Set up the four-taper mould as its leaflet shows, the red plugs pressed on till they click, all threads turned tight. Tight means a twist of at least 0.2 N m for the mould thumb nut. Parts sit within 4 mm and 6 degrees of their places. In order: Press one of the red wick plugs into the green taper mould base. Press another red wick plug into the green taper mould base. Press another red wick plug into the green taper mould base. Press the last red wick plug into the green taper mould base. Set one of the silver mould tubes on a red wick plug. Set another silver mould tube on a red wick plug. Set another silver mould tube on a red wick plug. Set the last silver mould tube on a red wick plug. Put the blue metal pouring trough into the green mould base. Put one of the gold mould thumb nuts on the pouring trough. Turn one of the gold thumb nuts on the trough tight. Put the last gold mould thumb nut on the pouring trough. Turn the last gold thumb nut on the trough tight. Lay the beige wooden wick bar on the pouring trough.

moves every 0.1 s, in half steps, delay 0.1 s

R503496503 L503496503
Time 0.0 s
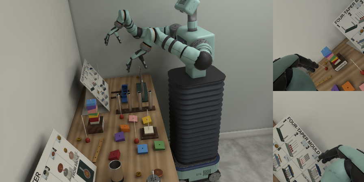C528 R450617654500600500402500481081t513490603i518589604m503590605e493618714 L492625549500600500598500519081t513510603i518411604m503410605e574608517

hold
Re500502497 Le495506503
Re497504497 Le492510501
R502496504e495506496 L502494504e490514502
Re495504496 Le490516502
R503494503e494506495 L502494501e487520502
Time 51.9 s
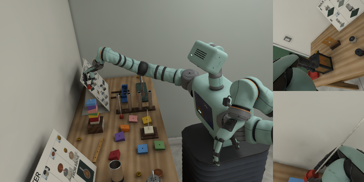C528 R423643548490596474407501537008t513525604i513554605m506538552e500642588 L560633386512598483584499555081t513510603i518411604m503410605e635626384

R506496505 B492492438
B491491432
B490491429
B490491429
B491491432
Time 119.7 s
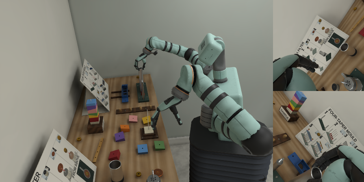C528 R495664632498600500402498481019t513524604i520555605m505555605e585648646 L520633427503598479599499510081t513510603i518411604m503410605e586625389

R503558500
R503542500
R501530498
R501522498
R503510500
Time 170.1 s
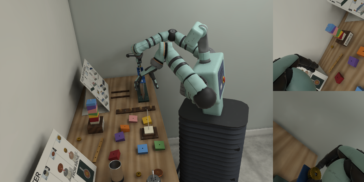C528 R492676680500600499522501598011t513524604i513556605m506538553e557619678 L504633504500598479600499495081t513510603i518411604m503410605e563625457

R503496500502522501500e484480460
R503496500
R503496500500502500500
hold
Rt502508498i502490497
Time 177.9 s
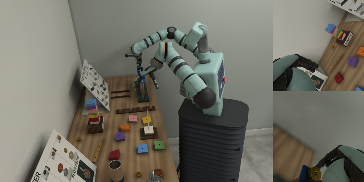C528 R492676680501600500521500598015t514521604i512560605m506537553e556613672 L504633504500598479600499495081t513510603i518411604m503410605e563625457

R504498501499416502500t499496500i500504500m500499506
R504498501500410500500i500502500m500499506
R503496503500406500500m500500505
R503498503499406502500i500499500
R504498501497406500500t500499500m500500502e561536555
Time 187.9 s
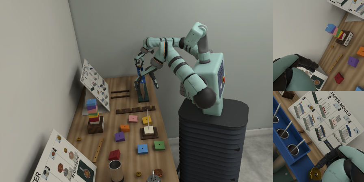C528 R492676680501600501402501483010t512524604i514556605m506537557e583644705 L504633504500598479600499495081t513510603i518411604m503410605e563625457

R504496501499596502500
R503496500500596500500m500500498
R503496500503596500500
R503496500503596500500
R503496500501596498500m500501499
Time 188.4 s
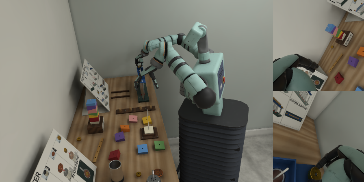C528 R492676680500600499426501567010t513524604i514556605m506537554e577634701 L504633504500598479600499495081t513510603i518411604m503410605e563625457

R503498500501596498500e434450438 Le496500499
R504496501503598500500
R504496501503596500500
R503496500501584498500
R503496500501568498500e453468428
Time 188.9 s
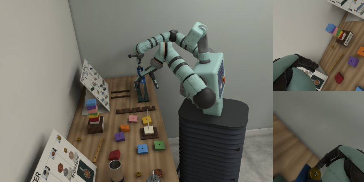C528 R492676680500600499507501600010t514524604i514556605m506538553e561622685 L504633504500598479600499495081t513510603i518411604m503410605e563625457

R504496501501548498500e468466436
R504496501500530500500e481474452
R504496501500514500500
hold
R504496501
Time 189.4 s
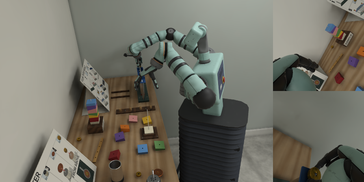C528 R492676680500600499539500592010t513523604i514556605m506538553e554614671 L504633504500598479600499495081t513510603i518411604m503410605e563626457

hold
Rt501510497i500490497
R504496501500496500500t500503499i500497499
R504496501500492500500t500499500i500501500
R504496498502484501500t500499500i501501500
R503496500502472501500t500499500i501502500
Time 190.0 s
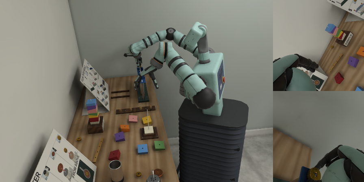C528 R492676680501600500536500593012t514522604i514557605m506538553e555614672 L504633504500598479600499495081t513510603i518411604m503410605e563626457

R504496501500454500500t500498500i500502500
R504498501498436499500t500497500i500503500
R503498503497420500500i500502500
R503498503499410502500
R503498500499408502500t499497500i499500500m500499504
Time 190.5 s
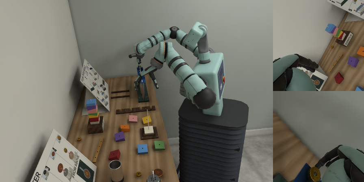C528 R492676680501600500486500599017t514519604i514561605m506538553e563615683 L504633504500598479600499495081t513510603i518411604m503410605e563626457

R503498500499406502500i499501500m500500505
R503498503499406502500m500500505
R503498503499406502500m500500505
R503498503499406502500m500499504
R503498503500406500500i500501501
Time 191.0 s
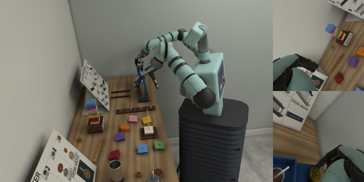C528 R492676680501600501414500551020t513517604i513562605m506537559e580626700 L504633504500598479600499495081t513510603i518411604m503410605e563626457

R502498501498406499500
R500498500497406500500m500500501
R502498501497406500500
R503498500497406500500
R501498498497406500500
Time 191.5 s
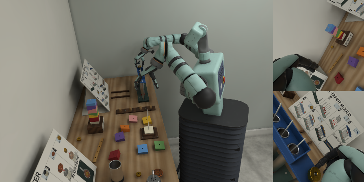C528 R492676680501600502407501464020t513516604i513563606m506536562e584636705 L504633504500598479600499495081t513510603i518411604m503410605e563626457

R501498498497408500500
R501498498498418499500
R501498498498430499500
R503498497500450500500
R503498497501470498500e463516476
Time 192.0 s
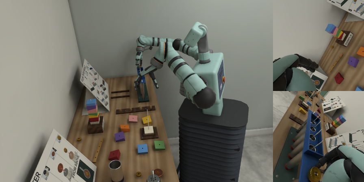C528 R492676680499600500461500408020t513516604i513563606m506536562e570644699 L504633504500598479600499495081t513510603i518411604m503410605e563626457

R504498498501486498500
hold
hold
hold
Rt500502501i499495500
Rt500504501i499493500
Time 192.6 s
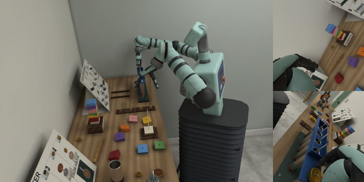C528 R492676680500600500474500403020t513516604i513563606m506536562e566646696 L504633504500598479600499495081t513510603i518411604m503410605e563625457

Rt500504500
R503496500t500505500
Rt500503499i501494498
Rt501507498i502489497m500500498
Rt501511497i503485496m500500497
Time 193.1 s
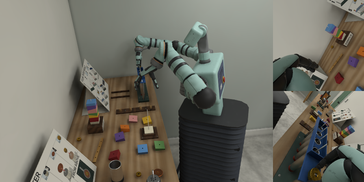C528 R492676680500600500474500403012t513521604i512556606m506536562e566646696 L504633504500598479600499495081t513510603i518411604m503410605e563625457

Rt501513496i502485495
Rt501514496i502484495m500500497
R504496501500502500500m500500497
R504496501500508500500
R504496501500518500500m500500497e509514508
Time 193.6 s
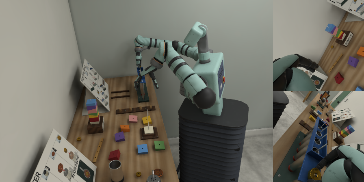C528 R492676680500600500472500404010t513523604i513555605m506536558e566646696 L504633504500598479600499495081t513510603i518411604m503410605e563625457

R503496503500530500500
R503496503499546502500
R504496501500564500500t502512497m500500498
R503496503500580500500
R503496503499592502500i502486495m500501498
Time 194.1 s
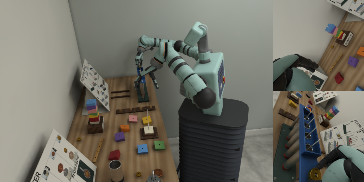C528 R492676680501600501434501424010t512523604i513555605m506536554e574648701 L504633504500598479600499495081t513510603i518411604m503410605e563625457

R504496501499596502500t501511497i502486496
R504496501500596503500t501510497i502487496
R504498501502596501500i502486496
R504498501500596500500
R504496501499596502500t502511497i502485495
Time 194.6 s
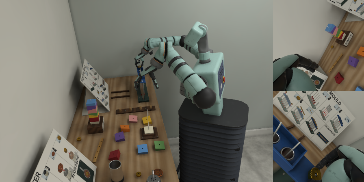C528 R492676680501600501400501505011t513523604i513556605m506537553e584640705 L504633504500598479600499495081t513510603i518411604m503410605e563625457

R504496501502598501500t502512497i503484495
R504498501502598501500
R506496500500596500500t501513497
R504498498501596498500e435452444 Le496500502
R504498498501596498500
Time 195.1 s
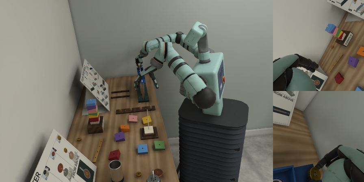C528 R492676680500600499443501582011t513523604i514555605m506537553e574630698 L504633504500598479600499495081t513510603i518411604m503410605e563625457

R506498500501598498500
R503496500501594498500
R503496500503584500500t502511497i501485496e443466422
R506498500501570498500i501486496e453466423
R506496500501550498500t503510497i501487496e465472433
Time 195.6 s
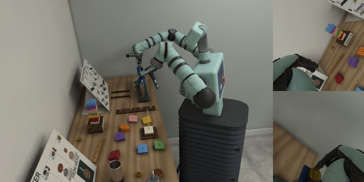C528 R492676680500600499523501597011t513523604i514555606m506537553e558618679 L504633504500598479600499495081t513510603i518411604m503410605e563625457

R503496500501532498500t502509498i501489497e478482449
R503496500502516501500t501507498i501491497
hold
R504496498500500500500
Rt501510498i501488497
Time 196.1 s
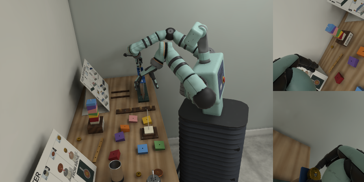C528 R492676680500600500543500590012t514522604i513555605m506537553e553614669 L504633504500598479600499495081t513510603i518411604m503410605e563626457

Rt501509498i501490497
R503496500500496500500t500502499i500497499
R503496500500492500500t500499500i501500500
R504496498500482500500t500498500i501501500
R503496500500470500500t500498500i500501500
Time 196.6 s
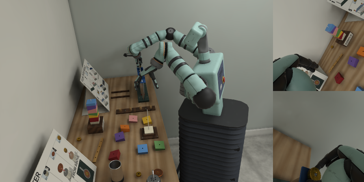C528 R492676680500600500538500592013t514522604i513557606m506537553e554613670 L504633504500598479600499495081t513510603i518411604m503410605e563626457

R503498503500454500500t500497500i500501500
R504498501500438500500t500496500i500503500
R504498501499422502500
R503498503499410502500
R503498503499406502500i500502499m500499504
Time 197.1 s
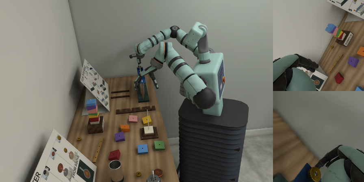C528 R492676680501600500481500598019t514517604i513561606m506537553e563614681 L504633504500598479600499495081t513510603i518411604m503410605e563626457

R504498501500406500500t499499501i500501500m500499506
R504498501500408500500m500499506
R503498503497408500500m499500505
R502498501497406500500m499500504
R502498501499406502500
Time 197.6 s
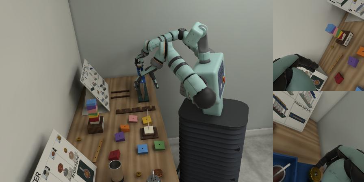C528 R492676680501600501412501547020t513516605i513562606m505536560e579623698 L504633504500598479600499495081t513510603i518411604m503410605e563626457

R503498503497406500500
R503498503497406500500
R502498501497406500500
R500500500497406500500
R500500500497406500500
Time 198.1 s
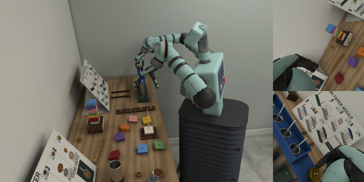C528 R492676680500600501408501460020t513516605i513562606m505536562e585634704 L504633504500598479600499495081t513510603i518411604m503410605e563626457

R501498498498408499500
R504498498498418499500e437518472
R503498497498430499500
R501496498500450500500e448520471
R501498498500470500500
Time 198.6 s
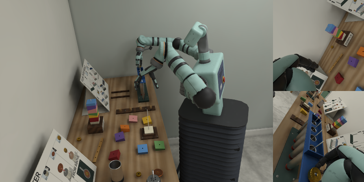C528 R492676680499600500461500408020t513516605i513562606m505536562e571642699 L504633504500598479600499495081t513510603i518411604m503410605e563625457

R503500500500486500500
hold
hold
hold
Rt500502500i500499500
Rt500506500i500494500
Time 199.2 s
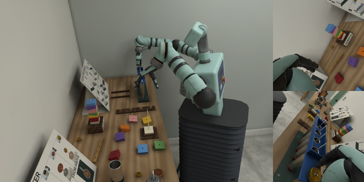C528 R492676680499600500470500405020t513516605i513562606m505536562e567644697 L504633504500598479600499495081t513510603i518411604m503410605e563625457

Ri499494500
Rt499505500i499494500
Rt500505499i500495499
Rt500511497i501490497m500500498
Rt501515495i502486495m501500497
R503496500500502500500t501513496i502487496e496508499
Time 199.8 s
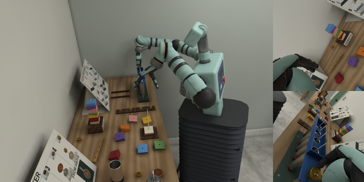C528 R492676680499600500470500405011t513523605i513557605m505536561e567644697 L504633504500598479600499495081t513510603i518411604m503410605e563625457

R504496498500504500500t501514496i503486496m500500497e502512501
R504496498500512500500t501515496i503485496m500500497e506514505
R503496500500522500500i502485495
R504496501500538500500m500500497
R504496498500556500500
